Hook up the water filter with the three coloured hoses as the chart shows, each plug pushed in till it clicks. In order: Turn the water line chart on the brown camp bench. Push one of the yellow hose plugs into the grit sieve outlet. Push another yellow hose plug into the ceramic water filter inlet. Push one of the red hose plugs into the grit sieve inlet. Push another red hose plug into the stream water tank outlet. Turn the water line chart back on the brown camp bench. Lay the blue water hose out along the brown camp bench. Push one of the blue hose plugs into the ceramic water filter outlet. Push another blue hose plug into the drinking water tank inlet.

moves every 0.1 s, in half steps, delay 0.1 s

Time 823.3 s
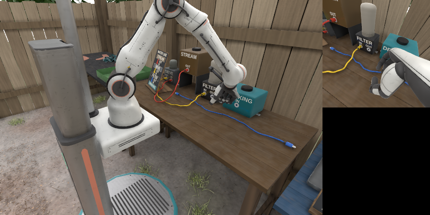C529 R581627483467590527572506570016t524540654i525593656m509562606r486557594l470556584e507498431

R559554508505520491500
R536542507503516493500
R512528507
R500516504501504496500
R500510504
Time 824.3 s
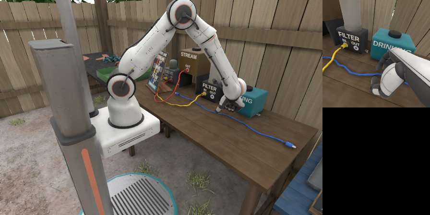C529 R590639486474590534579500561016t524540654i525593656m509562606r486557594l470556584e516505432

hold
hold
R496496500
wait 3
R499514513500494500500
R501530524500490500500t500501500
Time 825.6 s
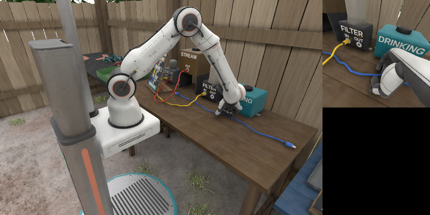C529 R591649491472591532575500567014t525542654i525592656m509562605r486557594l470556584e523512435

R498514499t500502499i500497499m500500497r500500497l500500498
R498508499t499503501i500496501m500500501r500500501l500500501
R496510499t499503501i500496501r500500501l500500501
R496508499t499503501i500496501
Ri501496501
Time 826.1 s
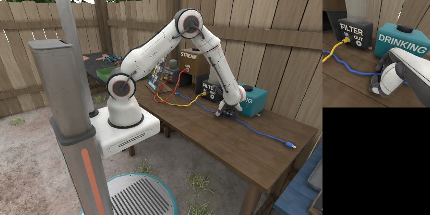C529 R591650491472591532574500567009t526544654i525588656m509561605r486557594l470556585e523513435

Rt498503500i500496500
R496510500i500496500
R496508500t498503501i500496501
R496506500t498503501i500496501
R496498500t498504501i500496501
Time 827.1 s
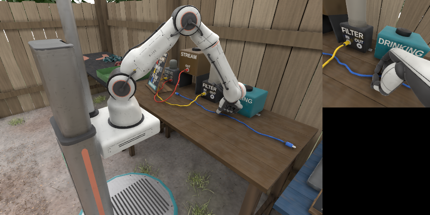C529 R591644491472591532575500567000t524553655i526575658m509561605r486557594l470556585e520509435

R498482499t500504500
Rt500504500
R498498499t500500499i500498499
Rt500502499i500496498m500500498r500500498l500500498
Ri500497498m500500497r500500497
R499500497499502502500t500498499i500502499
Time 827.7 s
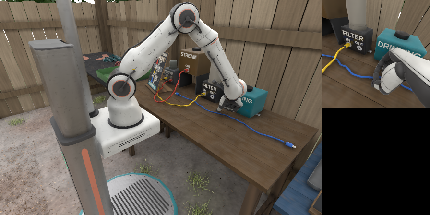C529 R591642491472591532574500567000t524556655i526574657m509561604r486557593l469556583e519508435

Rt500490501i499511500m500500501r500500501l501500501
R499502497t500486500i498517500m500500503r500500502l501500502
R498504499r500500502
R498508499t500494500
R498510499
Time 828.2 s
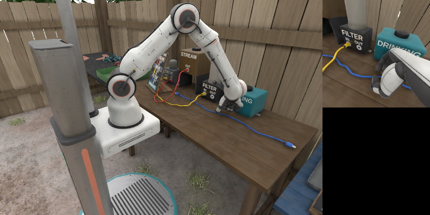C529 R591643491471590532575501566012t524543654i525591657m509562606r486557593l470556584e520509435

R498512499
R498514499t500501500
R498516499
R498516499t500502500
R498512499t500504499i500497499m500500499r500500499l500500499
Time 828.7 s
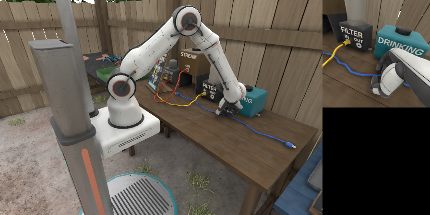C529 R591647491471590532575501566013t524542655i525592657m509562606r486557594l470556585e522511435

R498510499t500502500i500497500m500501500r499500500l500499500
R498508499t500501499i500498499l500499500
R498506499t501504498i501495498m500500497r500501498l500500498
Rt500499500i500499500m499500500r501500500l501500500
Rt500502499i500496499m500500499r500500499l501501499
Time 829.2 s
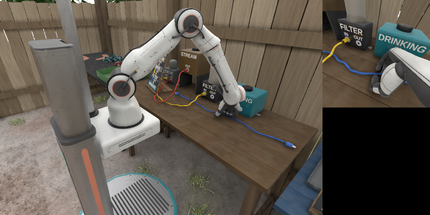C529 R591650491471590532575501566007t525546653i525587655m509562603r486557592l469555583e523513435

Rt500504499i501495498m500500495r500500496l501501496
Rt500508498i501492497m500500495
Ri501493498m500500495r500500496l501501496
Rt501506499i501494499m500500496r500501496l501501497
Rt501505499i501495499m500500496r500501496l500501497
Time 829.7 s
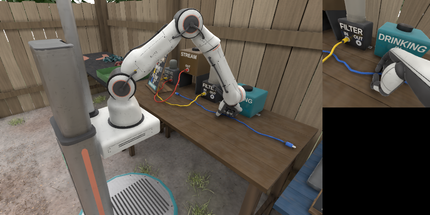C529 R591650491471591532575501566000t525553651i526579653m509562597r486557587l470557579e523513435

Rt499498503i499501504m500500509r500500507l500498507
Rt499497503i499503503
Rt500502500i500499500m500501505r499500504l500499504
Rt500508497i501493497m500500496r500500496l501501497
Rt501509496i502490496r500500496
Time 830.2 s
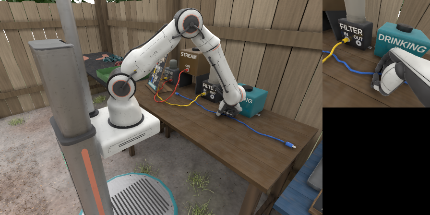C529 R591650491471591532575501566000t525554653i526579655m509562603r486557592l470555583e523513435

R497500501t500507497i501493497m500500495r500500496l501501496
Rt500504499i501496499m500500496r500500496l501501497
R496500499m500500496r500501496l501501497
Rt500505498m500500496r500501496l500501497
Rt500506497i501494497m500500496r500501496l500501497
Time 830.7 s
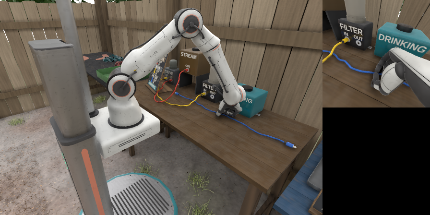C529 R591650491472591532575501566000t525555654i527578656m509561595r486558585l470557577e523513435

Rt500508497i501492497m500501496r499501496l500501497
R497496501t500509496i501491496m500501497l500501497
R497492501m500502498r499502498
R496488499t500509496i501492496m500502498r500502498l500501499
R498484499t500505498i501495498l500501499
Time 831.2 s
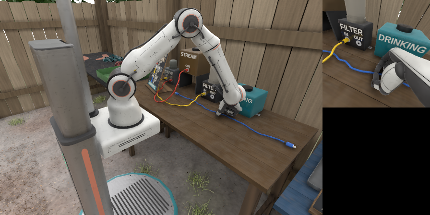C529 R591649491471591531575501566000t525555654i526577656m509563590r486560580l469559573e522512435

R498482499i501496498r500502499
R498480499
R498478499i501495498
R500478500
R500478500
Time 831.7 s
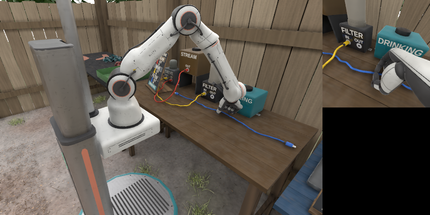C529 R590644491472591532575500566000t525555655i526577657m509564589r486561579l469560572e520509435

R498480499
R498486499
hold
R498498499
hold
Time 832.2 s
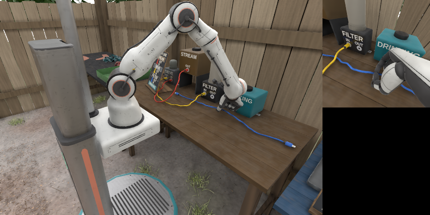C529 R591641491472591532575501566000t525555655i527577657m509564589r486562579l469560572e519508435

R498496499
R501488496
R504480491
R508464484
R512450479
R516438474i501495497
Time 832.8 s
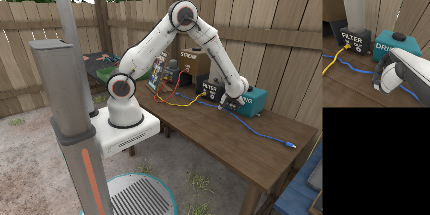C529 R592636489472590532575500566000t525555655i527577657m509564589r486562579l469560572e516505433

R518434470
R519430469
R517430468t500507497i501494497
R517430468t500508496i501493496
R517430468t500509496i501492496
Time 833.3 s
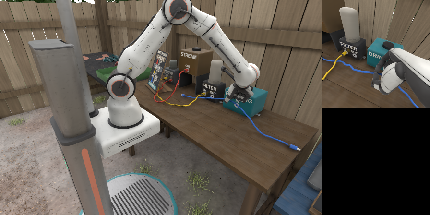C529 R598618481472591532575500566000t525556655i527577657m509564589r486562579l469560572e510499429

R519430467t501510495i502491495
R519430469t501511494i502490494
R517432468i502489494
R517430468
R517430468
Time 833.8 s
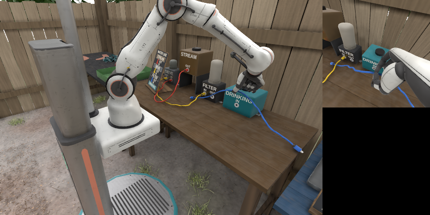C529 R603599472472591532575500566000t525556655i527577657m509564589r486562579l469560572e506497425

R517430466
R516432465
R516432465
R511436466
R507444471
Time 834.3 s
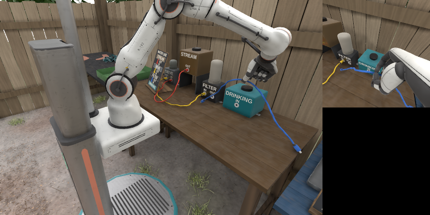C529 R608581463472591532575500566000t525556655i527577657m509564589r486562579l469560572e505496422

R501458475
R497472480
R496488488
hold
R497498501
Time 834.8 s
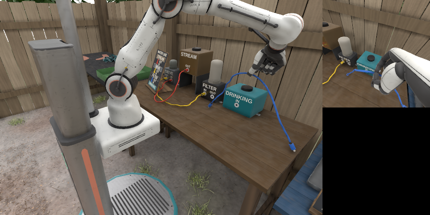C529 R609573457472591532575500566000t525556655i527577657m509564589r486562579l469560572e504496421

hold
hold
hold
R486498492
R472498483
